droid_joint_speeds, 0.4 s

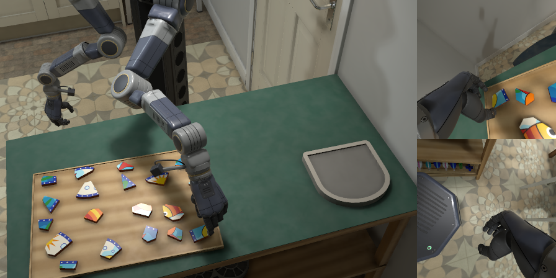R joints 87 -23 -22 79 -7 -56 -62, 171 -295 544, -56 0 -83, 83 0 -56, 32, tips 15 23 124, 21 70 125, 4 70 125, -12 70 122, -28 73 109. L joints 5 60 65 67 -47 -61 -9, 543 564 876, 0 0 -100, -59 -81 0, 29, tips 15 -17 125, 15 -77 125, 6 -44 75, -10 -40 66, -22 -39 60. Torso joints 571. Base. Camera 1162 935 1984, -59 -34 -74, -48 88 -2

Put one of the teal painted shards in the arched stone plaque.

[0.00, 0.00, 0.00, 0.00, 0.00, 0.00, 0.00, 0.67, 0.000, 0.000, 0.000, 0.000, 0.000, 0.000, 0.000, 0.000, 0.000, 0.000, 0.000, 0.000, 0.000, 0.000, 0.000, -0.02, 0.02, -0.03, -0.09, -0.06, 0.02, 0.13, 0.70, 0.000, 0.000, 0.000, 0.000, 0.000, 0.000, 0.000, 0.000, 0.000, 0.000, 0.000, 0.000, 0.000, 0.000, 0.000, 0.000, 0.000, 0.000, 0.000]
